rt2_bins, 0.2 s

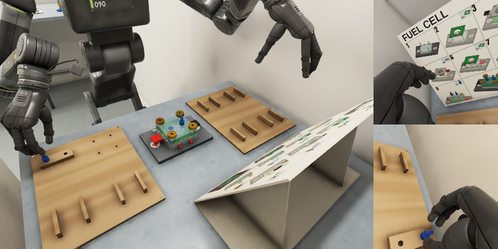R 391 -329 64, 7 -5 -100, 75 -66 9, 24, tips 15 27 124, 24 66 126, 6 67 125, -10 40 66, -22 39 59. L 618 224 235, 0 0 -100, -94 -33 0, 96, tips 15 12 123, 21 -106 124, 4 -106 125, -13 -107 122, -28 -105 102. Base. Camera 889 -249 446, -63 45 -64, 56 83 3

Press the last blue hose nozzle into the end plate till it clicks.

0 126 123 127 128 128 120 191 128 128 128 128 128 128 128 128 128 128 128 128 128 128 128 128 128 128 128 128 128 0 128 128 128 128 128 128 128 128 128 128 128 128 128 128 128 128 128 128
